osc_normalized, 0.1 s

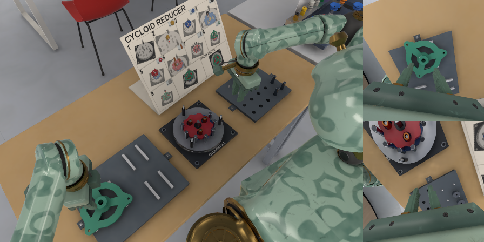R 452 -103 108, 0 0 -100, 100 -7 0, 23. L 357 430 117, 1 0 -100, 96 -29 1, 50. Base. Camera 66 308 754, 50 -25 -83, -48 -88 -2

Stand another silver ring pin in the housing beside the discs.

[-0.007, -0.139, -0.014, -0.003, 0.001, -0.013, 0.59, 0.000, 0.000, 0.000, 0.000, 0.000, 0.000, 0.09, 0.000, 0.000, 0.000]
